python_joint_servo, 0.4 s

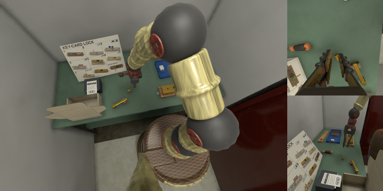R joints -22 5 40 108 -1 20 116, 469 176 133, 12 4 -99, -99 5 -11, 19. Torso joints 326. Base. Camera 33 184 942, 38 -7 -92, -17 -99 0
arm.servo_j([-0.383, 0.091, 0.694, 1.879, -0.019, 0.352, 2.017])
arm.gripper.move(0.019)
torso.move(0.326)
base.move(0.000, 0.000, 0.000)

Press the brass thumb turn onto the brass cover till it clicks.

arm.servo_j([-0.455, 0.209, 0.658, 1.760, 0.005, 0.479, 1.828])
